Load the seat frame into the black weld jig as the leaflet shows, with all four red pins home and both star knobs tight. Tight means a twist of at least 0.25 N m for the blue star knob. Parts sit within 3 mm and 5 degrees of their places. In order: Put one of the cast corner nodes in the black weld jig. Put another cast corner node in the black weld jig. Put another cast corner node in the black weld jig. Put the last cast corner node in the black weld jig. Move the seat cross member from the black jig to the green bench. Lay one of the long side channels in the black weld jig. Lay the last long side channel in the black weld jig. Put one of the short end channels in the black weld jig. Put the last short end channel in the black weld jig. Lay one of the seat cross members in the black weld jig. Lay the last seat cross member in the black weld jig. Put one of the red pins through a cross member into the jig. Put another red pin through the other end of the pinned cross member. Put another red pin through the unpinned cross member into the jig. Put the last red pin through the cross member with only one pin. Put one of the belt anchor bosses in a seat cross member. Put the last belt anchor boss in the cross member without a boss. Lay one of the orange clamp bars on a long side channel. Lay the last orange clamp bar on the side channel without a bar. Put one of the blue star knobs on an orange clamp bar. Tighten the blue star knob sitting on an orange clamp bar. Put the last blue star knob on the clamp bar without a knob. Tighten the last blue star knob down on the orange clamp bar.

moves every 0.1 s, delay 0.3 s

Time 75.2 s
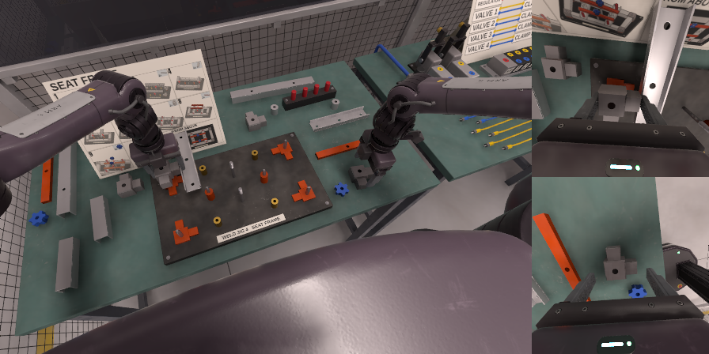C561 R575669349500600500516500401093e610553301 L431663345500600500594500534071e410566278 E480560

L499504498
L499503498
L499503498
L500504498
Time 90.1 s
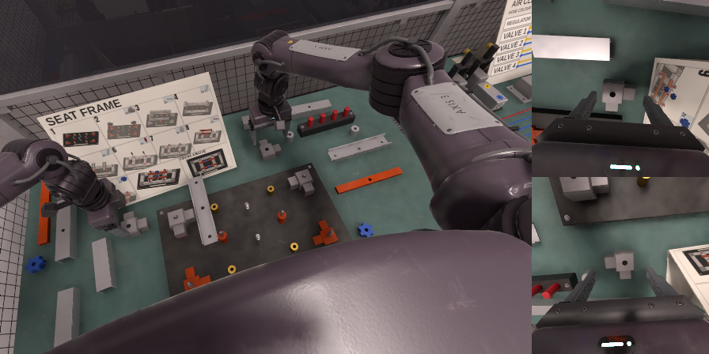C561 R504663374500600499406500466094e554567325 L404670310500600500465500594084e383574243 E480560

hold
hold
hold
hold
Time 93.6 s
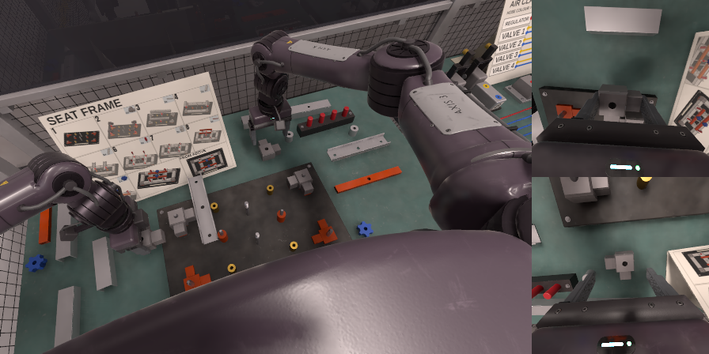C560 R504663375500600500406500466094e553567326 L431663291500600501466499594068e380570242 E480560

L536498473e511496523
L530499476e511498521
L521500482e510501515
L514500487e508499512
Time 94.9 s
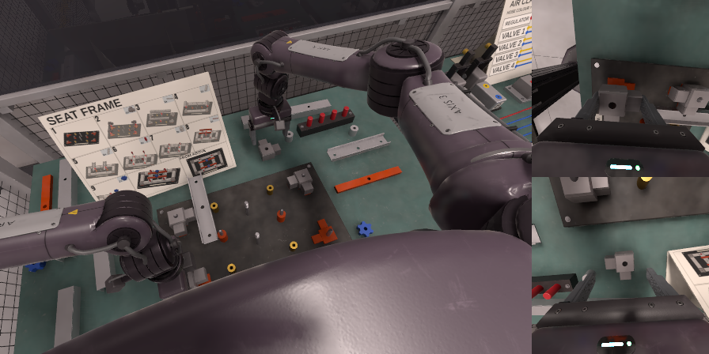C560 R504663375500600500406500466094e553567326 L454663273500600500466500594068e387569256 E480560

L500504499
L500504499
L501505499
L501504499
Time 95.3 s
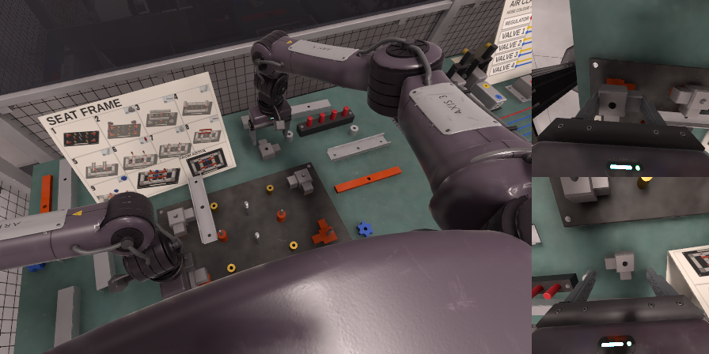C560 R504663375500600500406500466094e553567326 L454665273500600500466500594068e387570256 E480560

L501504499
L501504500
L501504499
L501504499
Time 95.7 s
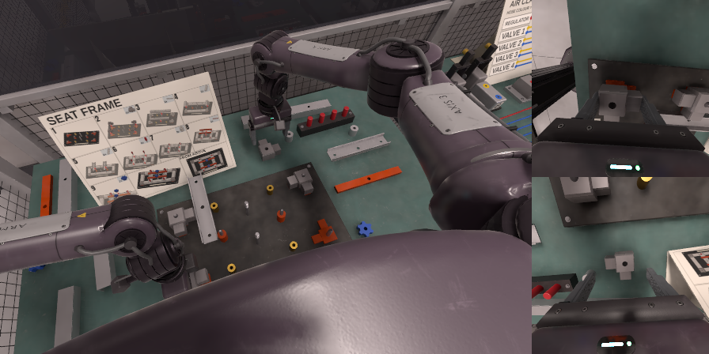C560 R504663375500600500406500466094e553567326 L454668273500600500466500594068e388572255 E480560

L501505499
L501505499
L501504499
L501504500
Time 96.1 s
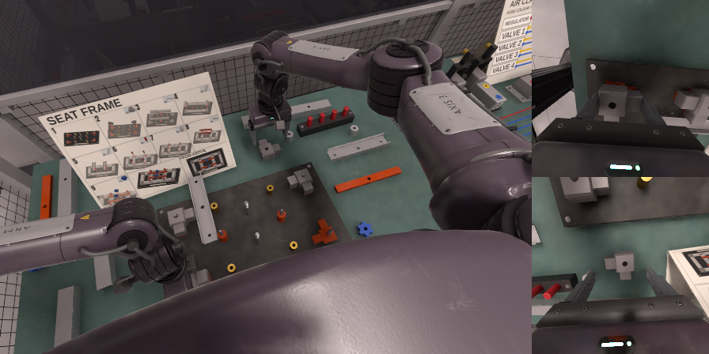C560 R504663375500600500406500466094e553567326 L454671273500600500466500594068e388573255 E480560

L501504500
L501504499
L501504499
L501504499
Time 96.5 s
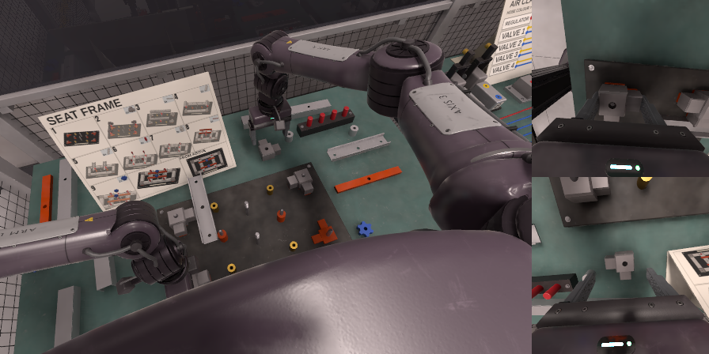C560 R504663375500600500406500466094e553567326 L454673273500600500466500594068e388574255 E480560

L501503499
hold
L501503499500500500500
hold
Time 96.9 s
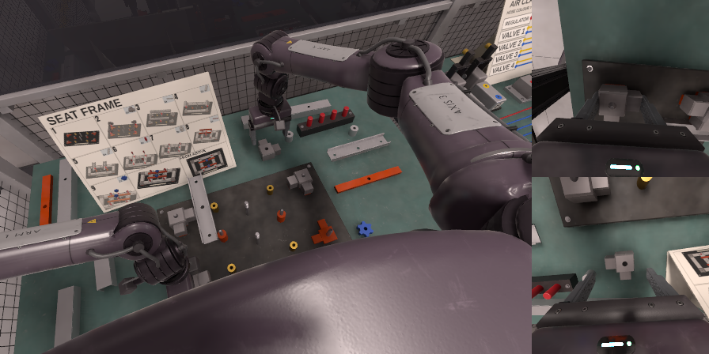C560 R504663376500600500406500466094e553567326 L454674273500600500466500594068e388575255 E480560

hold
L501499499
hold
hold
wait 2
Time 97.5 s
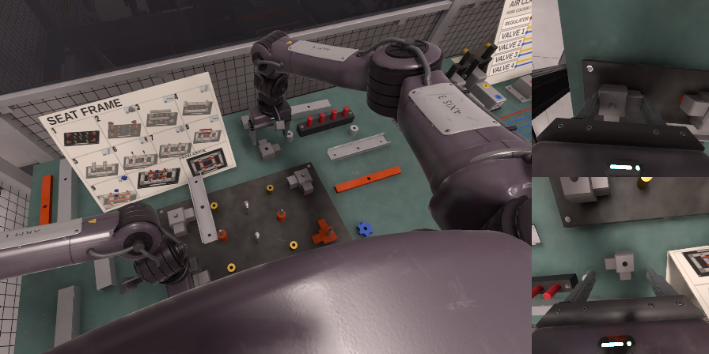C560 R504663375500600500406500466094e553567326 L454674273500600500467500594068e388575255 E480560

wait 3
R501506498 L501499499500500500513
R502514497
R503520496
R503524497
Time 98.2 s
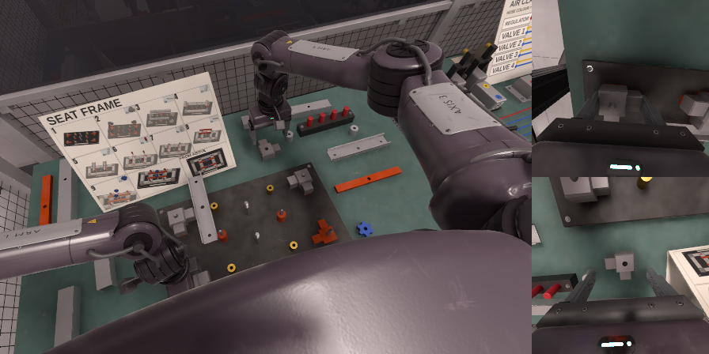C560 R504664376500600500406500466094e553567326 L454674273500600500466500594068e389575255 E480560

R501525498
R500524498
R501520498 L499500499
R501514498501501500460
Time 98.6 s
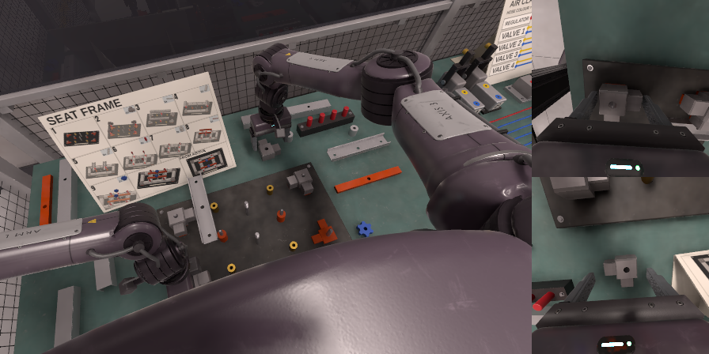C560 R504675375500600499406499466094e549573325 L454674273500600500466500594081e388575255 E480560

R501507498501501500460
R501501498500500500460
hold
R501498498500500500460
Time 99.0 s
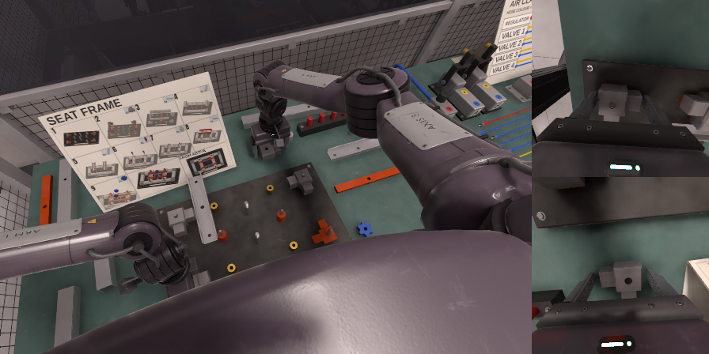C560 R505682375500600500406500467094e545577323 L454674273500600500466500594081e388575255 E480560

R501498499501500500460
R501497499500500500490 L501498499
R501489498500500500490 L501493499
R500480497500499500490 L500486500500500500479
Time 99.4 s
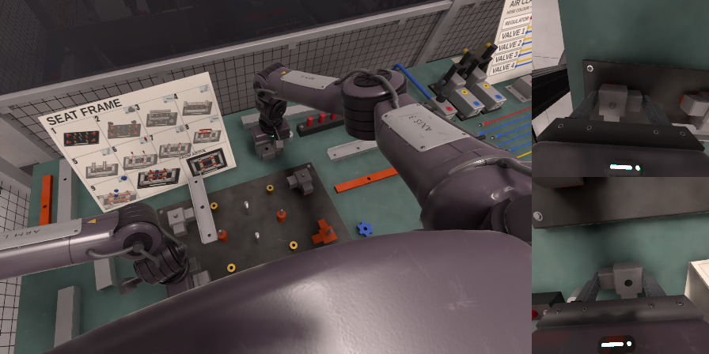C560 R505682375500600500406500467069e545577323 L454674273500600500466500594081e388575255 E480560

R503474493500497500500 L500478499
R507472487500494500500 L500474499
R510473482500490500500 L494479502500497500500
R513477475500485500500e531484502 L486488505500494500500
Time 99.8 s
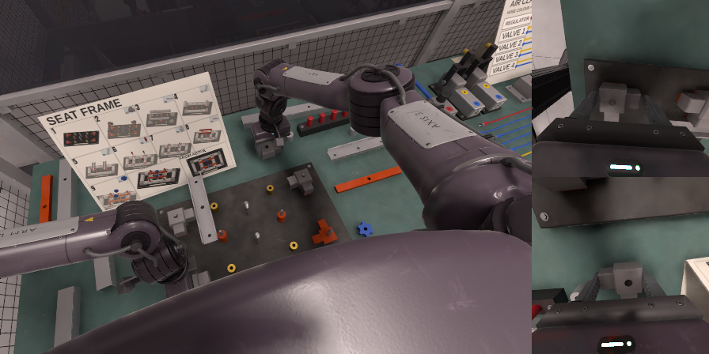C561 R505677374500600500406500465069e551573324 L454670273500600500466500594081e387572255 E480560

R518479467500479500500e537484499 L476495510500489500500
R521481460499475500500e540486495 L467498513500483500500
R524484455499472500500e540487492 L460500516500476500500
R526488452500470500500 L458502517500472500500
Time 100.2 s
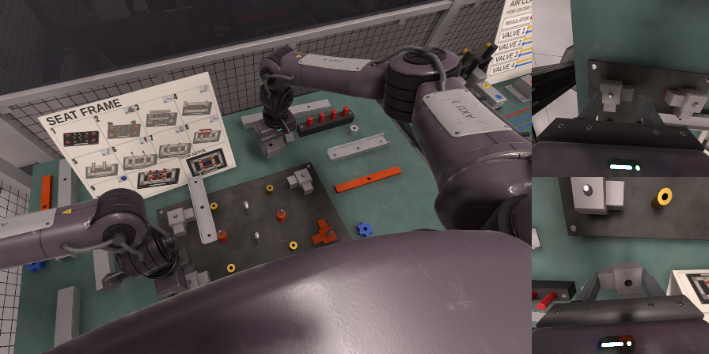C560 R511665364500600500417500444069e567566325 L448663275500600500458500591060e383568250 E480560

R526491451500469500500 L458502518500470500500
R526493451499469500500 L460502517500469500500
R527495451499469500500 L460503517500468501500e495496489
R527498451499469500500 L460503516500468501500e497496493
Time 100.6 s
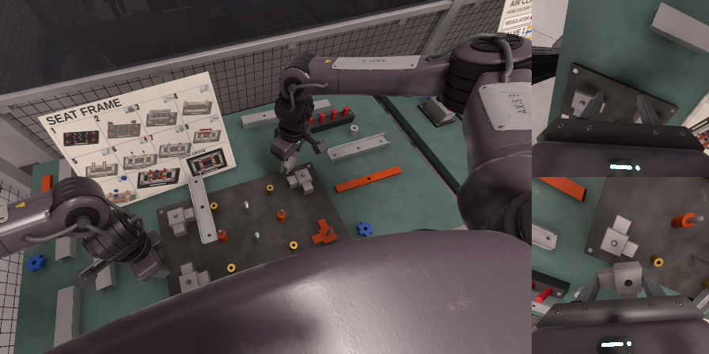C560 R520660346500600501444501417069e586561320 L432663282500600500429501571060e378565240 E480560

R526500451500469500500 L461503516500468500500e498497495
R526502451500470500500 L461503516500468500500
R524503456499473500500 L461503516500471501500
R521504462499477500500 L461503516501473501500
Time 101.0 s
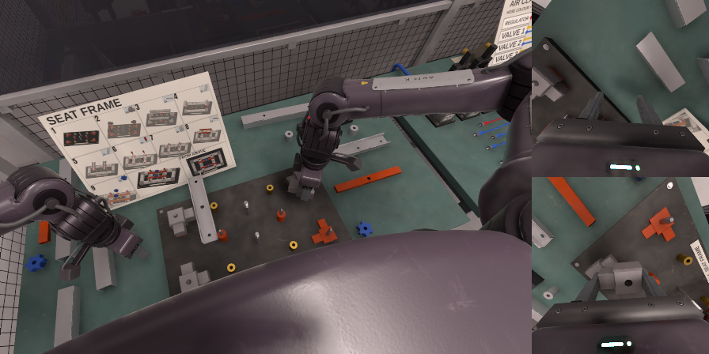C560 R533659323500600500495500400069e600559311 L412665291501600499403501523060e376563236 E480560

R514506473500483500500 L458504518501474500500
R509506482500489500500 L454504520500477500500
R504503491 L453505521500485500500
L454505520500493501500
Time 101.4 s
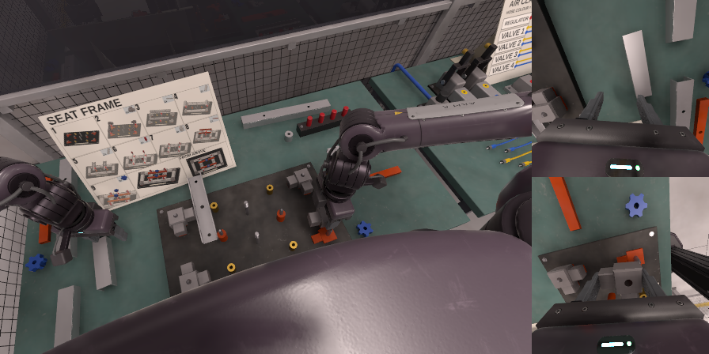C560 R541661308500600500527500404069e608559303 L397666298500600500401500485060e376564236 E480560

L454504519
R501499499500499500500 L454503519
L459503517501500500500
L466503514
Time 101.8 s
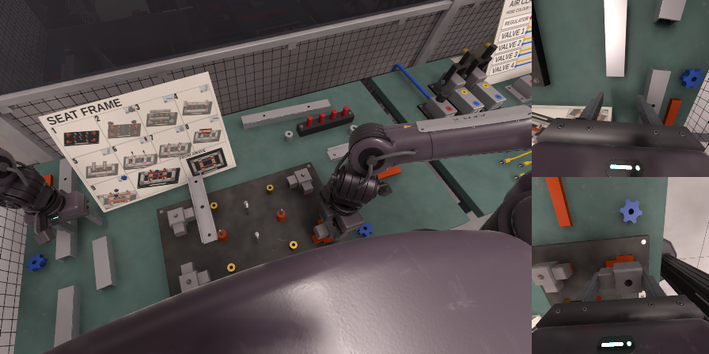C560 R543662305500600500533500406069e610559302 L376669307500600499406500466060e379566243 E480560

L475502510
L483501507
L491500503
hold
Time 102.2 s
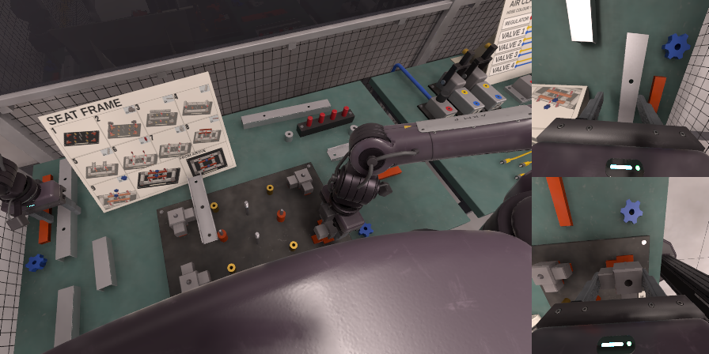C560 R543662305500600500534500406069e610559302 L359670315501600499406501466060e386568254 E480560

hold
hold
hold
hold
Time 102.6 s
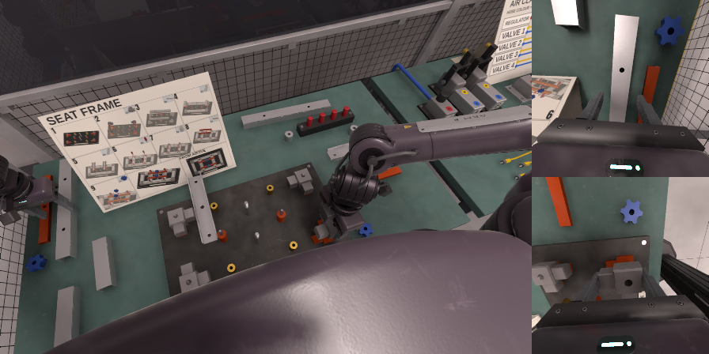C560 R543662305500600500534500406069e610559301 L356671316501600500406501466060e388569257 E480560

R500500500 L502498498
L503498498
hold
hold
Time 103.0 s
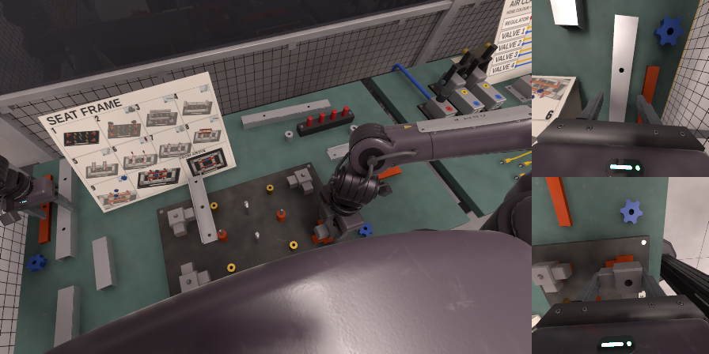C560 R543663305500600500534500406069e610559302 L356671316500600500406500466060e388569257 E480560

hold
R500499500
R499500500
R499502499500501500500
R500503499
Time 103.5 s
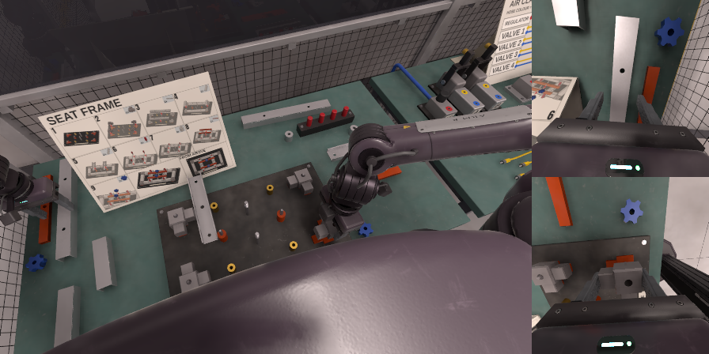C560 R543663305500600500534500406069e609559302 L356671316500600500406500466060e387569257 E480560

R501504499
R501504499e497499504
R501505499
R500504499
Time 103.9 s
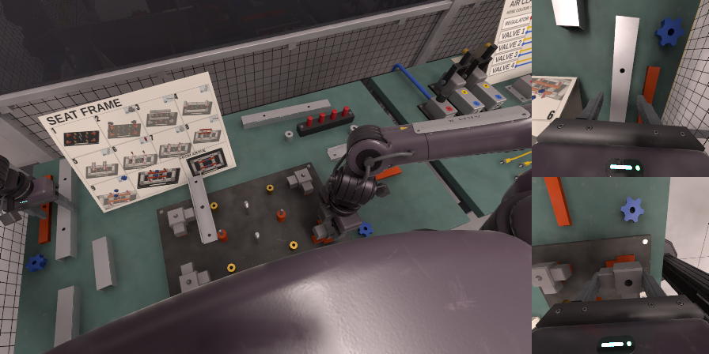C560 R543665305500600500533500406069e609560302 L356671316500600500406500466060e387569257 E480560

R500504498
R500504499
R500505499
R500504499
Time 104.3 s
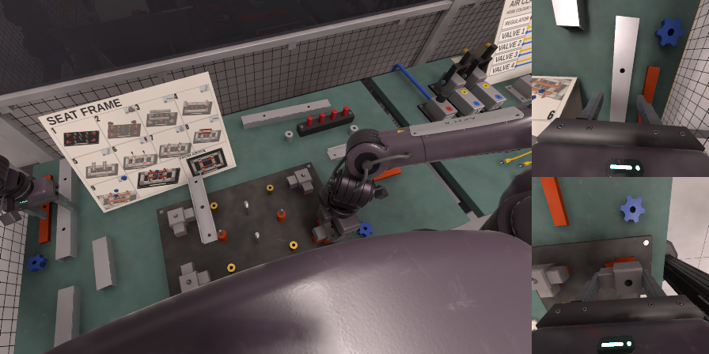C560 R543667305501600500533500406069e608560303 L356671316500600500406500466060e387569257 E480560

R500504499
R500504499
R500504499
R500504499
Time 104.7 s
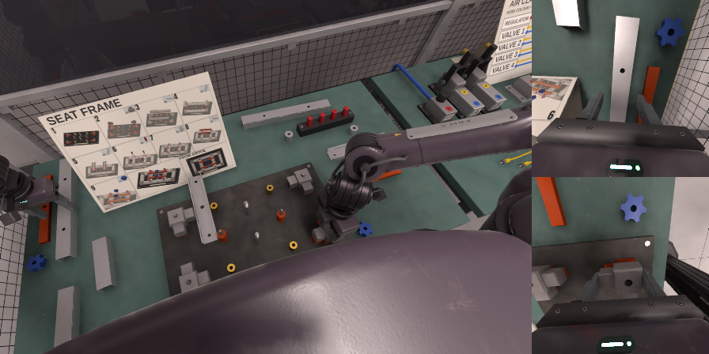C560 R543670305500600500533500406069e607561304 L356671316500600500406500466060e387569257 E480560

R500505499
R500505499
R500504499
R500504499
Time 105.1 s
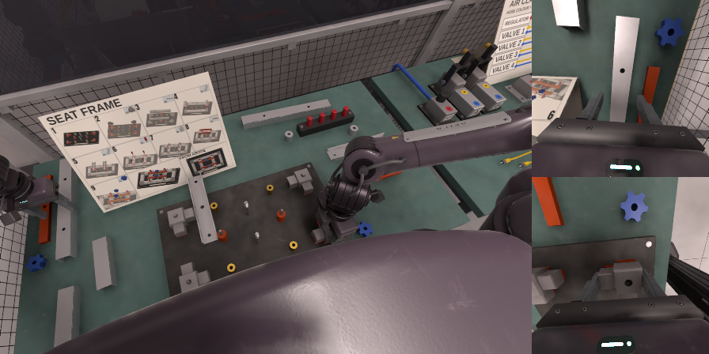C560 R543672305500600500533500406069e606562304 L356671316500600500406500466060e387569257 E480560

R500504499
R500504499
R500503499
R500502499500500501500
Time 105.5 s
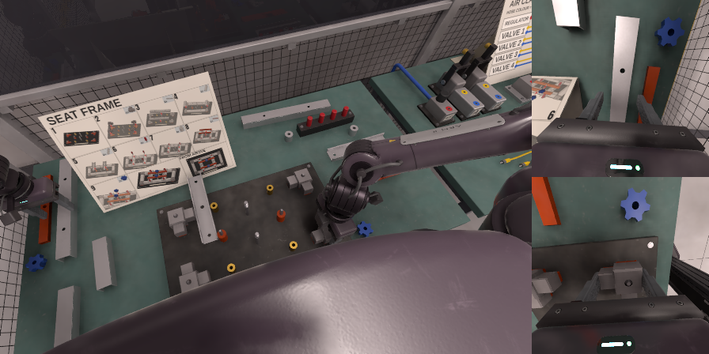C560 R543675305500600500533500406069e606563305 L356671316500600500406500466060e387569257 E480560

hold
hold
R500499500500500500500
hold
hold
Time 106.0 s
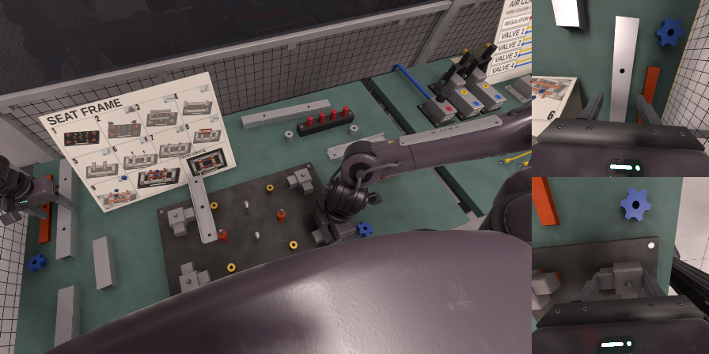C560 R543675305501600500533500406069e606564305 L356671316500600500406500466060e387569257 E480560

hold
R500499499
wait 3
R500499499500500500513
hold
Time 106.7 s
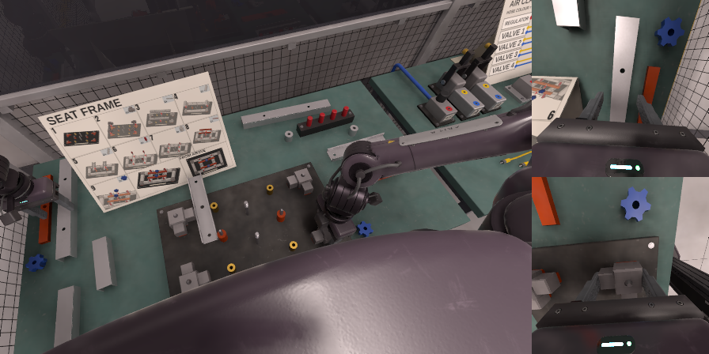C560 R543675305501600500533500406069e606564305 L356671316500600500406500466060e387569257 E480560

hold
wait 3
R501500499 L501499498500500500508
R501496499 L506496499
R501489499500500501500 L513492500
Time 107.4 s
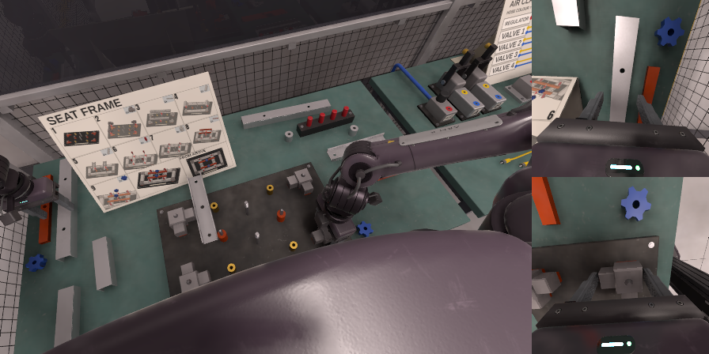C560 R543675305501600500533500406082e606564305 L356671316500600500406500466060e387569257 E480560

R501480499 L523490501
R501473499500500500478 L534491501
R499475503 L544493503
R497483510500501500500 L551495505
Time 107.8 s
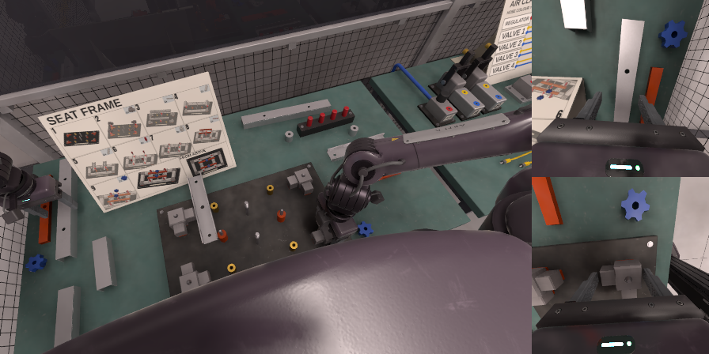C560 R543668305500600500533500406082e608562303 L363668317500600500406500466068e385567254 E480560

R494491520500502500500 L553497506
R491495530500503500500 L554498506500501500500e505502508
R488497538500504500500 L555499506e508502513
R485498544500505500500 L554499505
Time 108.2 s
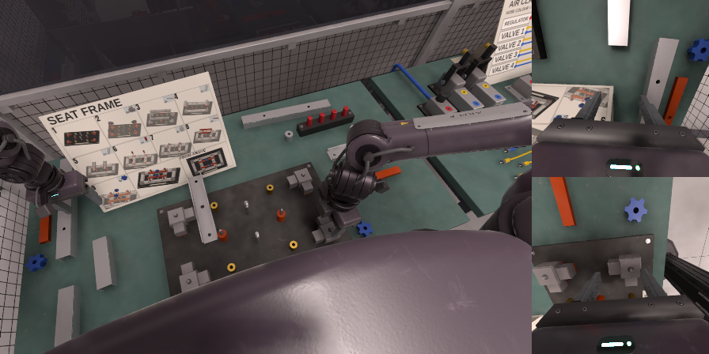C560 R541662310500600500532500405060e608559304 L382666320500600500406500466068e383568252 E480560

R484499547500505500500 L554499505
R484500548501505500500e473501521 L554500505
R484500548501505500500e471499521 L554501505
R484500549500505500500 L554501505
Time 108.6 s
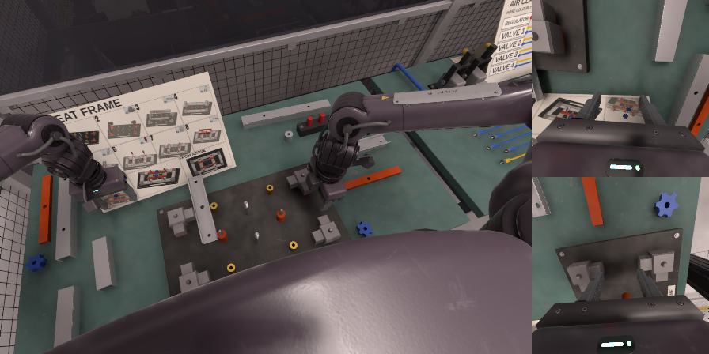C560 R535661329500600499525500403060e600560311 L406666322500600500406500466068e387569256 E480560

R484502549500505500500 L554501505
R484503548501505500500 L554502505
R484503547501505500500 L550502504e527504523
R485504547501505500500 L544502503e527503521
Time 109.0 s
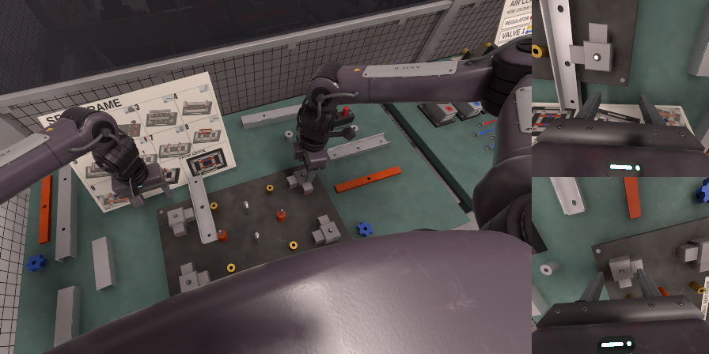C560 R527662353500600499516499401060e587560319 L433667325500600500406500466068e395573264 E480560

R486504544501505500500 L533502503
R487505537501504500500 L523504501
R489505527501503500500 L512502500
R493506518501502500500 L505500499
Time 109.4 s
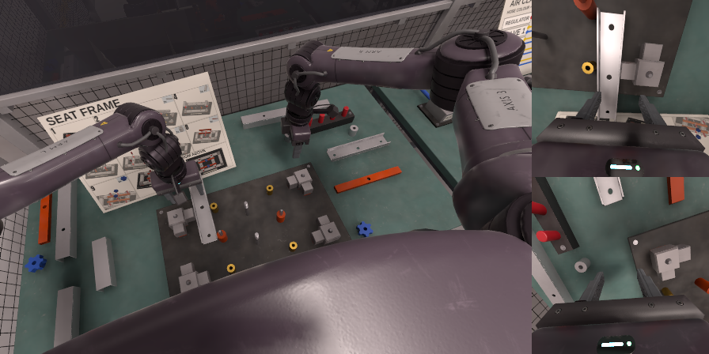C561 R521664371500600499510500400060e570563325 L449668327500600500406500466068e405575272 E480560

R497504509
R499501502501501500500
hold
L500500498
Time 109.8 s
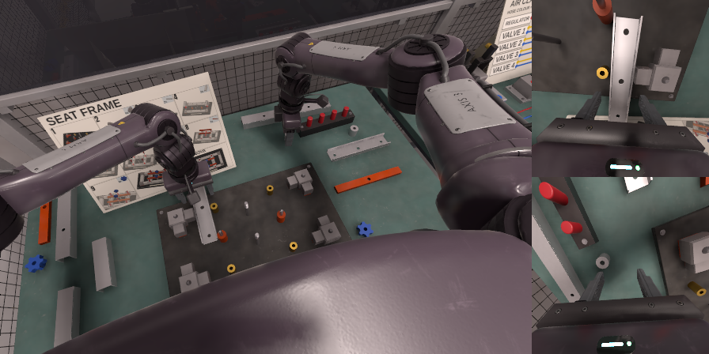C561 R518667381499600500507500400060e559566326 L453669327500600500406500466068e408576273 E480560

hold
hold
hold
R500499497 L498499499
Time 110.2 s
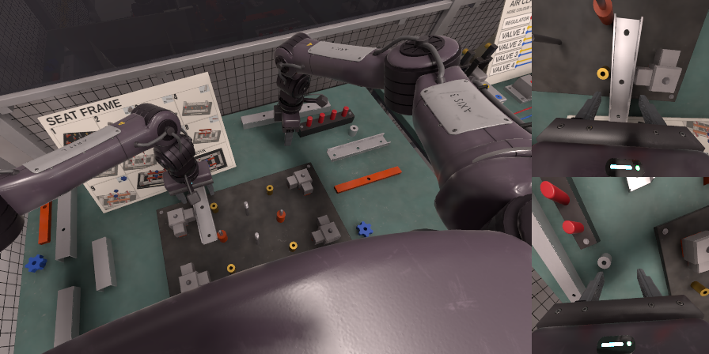C561 R518667381499600500506500400060e558566326 L453669327500600500406500467068e408576273 E480560

L497499499
hold
R500498498
hold
L500500498
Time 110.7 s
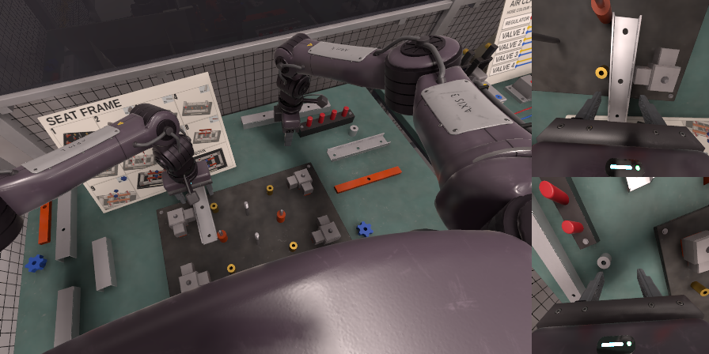C561 R518667381499600500506500400060e559566326 L452669327500600500406500466068e408576273 E480560

L501504498
L502508498500501501500
L501513498
L501516498
L500514499
L499509499
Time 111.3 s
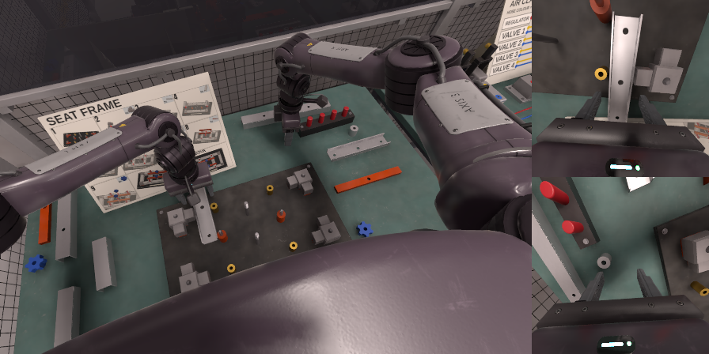C561 R518667381499600500506500400060e559566326 L453672327499600500405499467068e410578274 E480560

L499504498
hold
hold
L500499499500500500460
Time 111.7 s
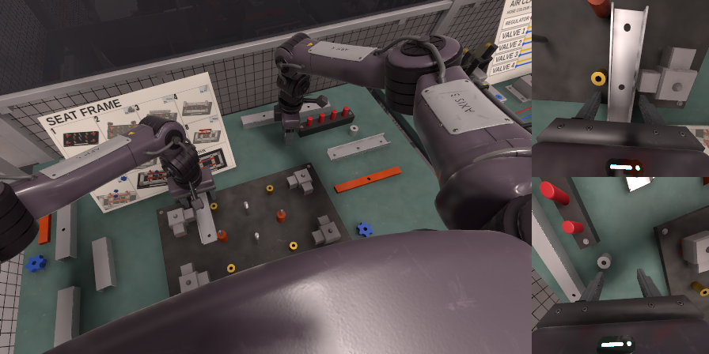C561 R518667381499600500506500400060e559566326 L453677327499600500406499467068e411580273 E480560

L500499499500500500460
L500499499500500499460
hold
hold
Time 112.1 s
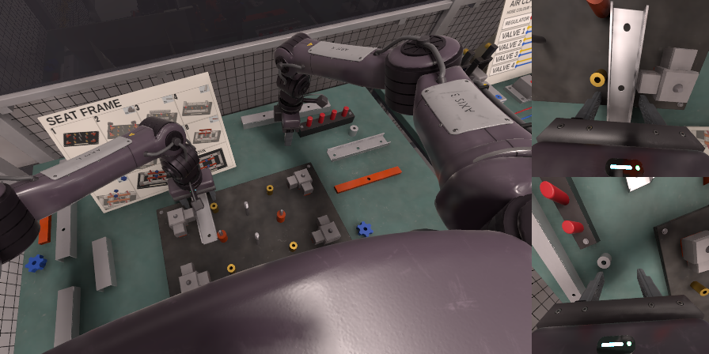C561 R518667381499600500506500400060e559566326 L453678327499600500405499467068e411580273 E480560

L499499498501500500460
L499499498501500500490
L500499498500500501490
L500499499500500501490
